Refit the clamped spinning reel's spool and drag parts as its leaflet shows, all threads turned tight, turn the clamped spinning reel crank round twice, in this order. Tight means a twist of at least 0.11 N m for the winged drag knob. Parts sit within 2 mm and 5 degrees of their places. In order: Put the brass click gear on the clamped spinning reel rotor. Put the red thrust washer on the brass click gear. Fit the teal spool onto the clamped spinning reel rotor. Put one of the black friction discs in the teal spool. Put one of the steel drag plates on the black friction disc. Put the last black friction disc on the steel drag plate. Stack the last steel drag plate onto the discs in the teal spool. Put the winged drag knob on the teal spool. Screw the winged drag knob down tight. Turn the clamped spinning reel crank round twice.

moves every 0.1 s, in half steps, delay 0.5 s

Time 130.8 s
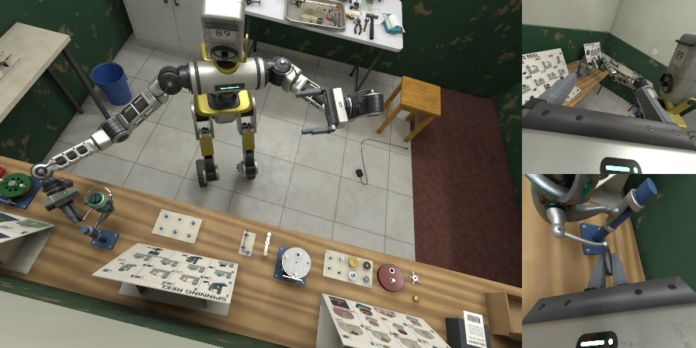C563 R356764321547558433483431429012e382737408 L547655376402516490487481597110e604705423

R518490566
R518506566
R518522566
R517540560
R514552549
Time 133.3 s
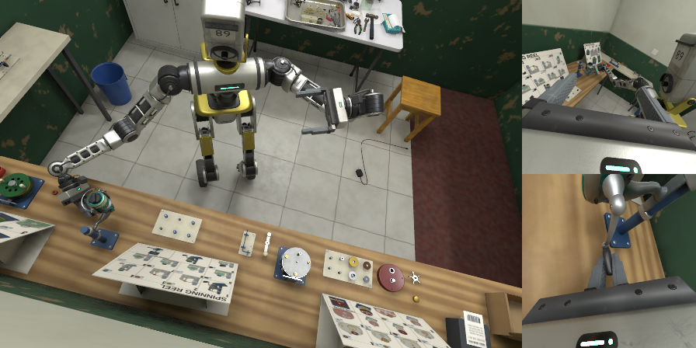C563 R358782331547557433483431430012e386749416 L547655376402515490487481597110e604705423

R497498505
R488488516
R479474529500500500540
R470458545500500500540
R464448553500500500536e480494528
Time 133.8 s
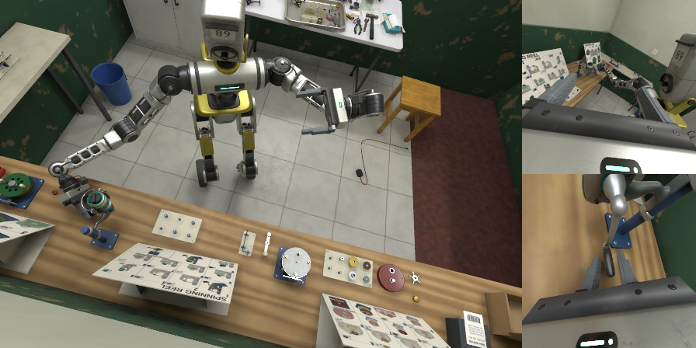C563 R359782331547558433484431429030e386750416 L547655376402515490487481597110e604705423

R462442554e481490523
R467446548e480486521
R473454540
R478464531
R486476522
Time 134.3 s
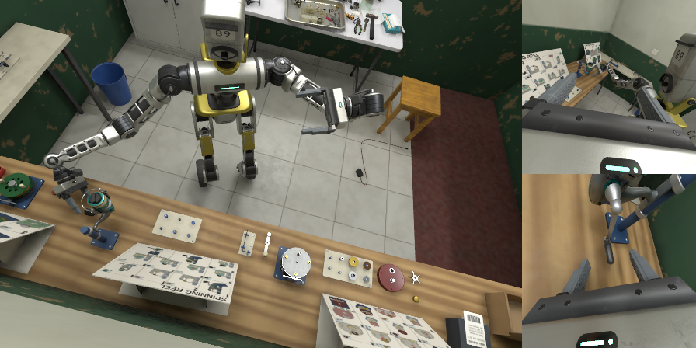C563 R352774340547558433484431429080e383749422 L547655376402515490488481597110e604705423

R491486514
R497494505
hold
hold
hold
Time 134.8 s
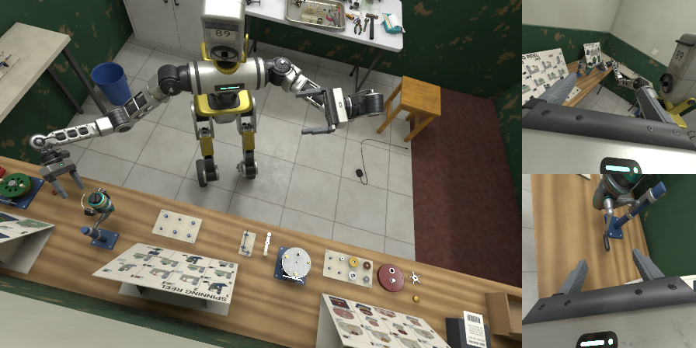C563 R345763350547558433484431429080e379746426 L547655376402515490488481597110e604705423

hold
hold
hold
hold
hold
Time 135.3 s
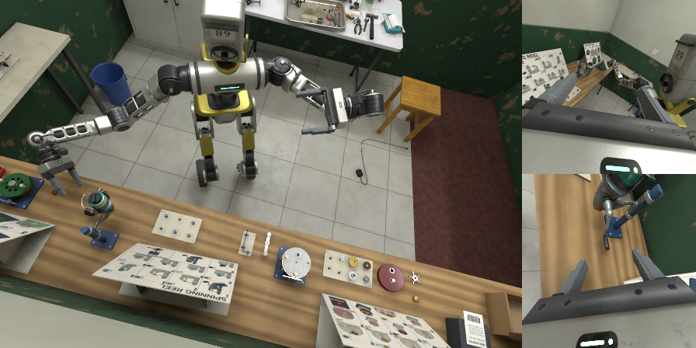C563 R345762350547558433484431429080e378745426 L547655376402515490488481597110e604705423

hold
hold
hold
hold
hold
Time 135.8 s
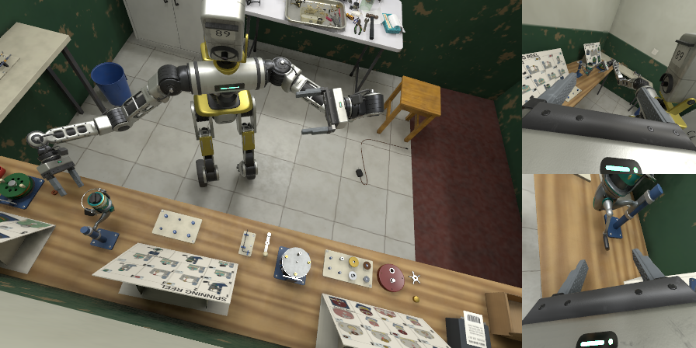C563 R345762350547558433484431429080e378745426 L547655376402515490487481597110e604705423

done
